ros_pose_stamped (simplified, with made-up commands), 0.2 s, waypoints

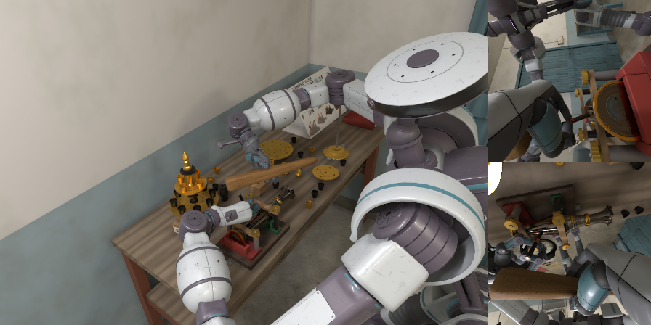R 535 -108 273, -64 76 13, -46 -25 -85, 29, tips 3 34 150, 30 79 154, 8 88 156. L 591 -51 163, 24 -89 -39, 90 35 -27, 0, tips 23 -44 133, 28 -67 136, 9 -56 79. Base. Camera 113 775 983, 41 -72 -56, -89 -45 -7
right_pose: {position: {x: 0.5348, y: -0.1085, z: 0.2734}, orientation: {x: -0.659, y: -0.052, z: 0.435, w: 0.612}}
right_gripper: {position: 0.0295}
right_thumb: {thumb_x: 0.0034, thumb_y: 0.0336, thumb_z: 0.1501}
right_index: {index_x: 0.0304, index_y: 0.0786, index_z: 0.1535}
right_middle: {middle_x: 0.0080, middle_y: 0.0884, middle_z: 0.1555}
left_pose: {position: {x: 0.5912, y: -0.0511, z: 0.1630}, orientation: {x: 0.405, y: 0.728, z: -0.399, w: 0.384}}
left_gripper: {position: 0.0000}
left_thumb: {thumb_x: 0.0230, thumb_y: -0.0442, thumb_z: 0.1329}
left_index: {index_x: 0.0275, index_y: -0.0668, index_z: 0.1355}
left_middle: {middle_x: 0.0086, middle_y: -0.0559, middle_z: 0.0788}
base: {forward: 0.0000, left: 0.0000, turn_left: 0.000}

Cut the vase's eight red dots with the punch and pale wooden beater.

right_pose: {position: {x: 0.5504, y: -0.1013, z: 0.3426}, orientation: {x: -0.659, y: -0.125, z: 0.369, w: 0.643}}
right_gripper: {position: 0.0156}
right_thumb: {thumb_x: 0.0214, thumb_y: 0.0572, thumb_z: 0.1464}
right_index: {index_x: 0.0300, index_y: 0.0686, index_z: 0.1503}
right_middle: {middle_x: 0.0073, middle_y: 0.0760, middle_z: 0.1516}
left_pose: {position: {x: 0.5884, y: -0.0506, z: 0.1661}, orientation: {x: 0.406, y: 0.727, z: -0.398, w: 0.386}}
left_gripper: {position: 0.0003}
left_thumb: {thumb_x: 0.0260, thumb_y: -0.0568, thumb_z: 0.1279}
left_index: {index_x: 0.0315, index_y: -0.0509, index_z: 0.1243}
left_middle: {middle_x: 0.0087, middle_y: -0.0554, middle_z: 0.0790}
base: {forward: 0.0004, left: -0.0003, turn_left: 0.000}
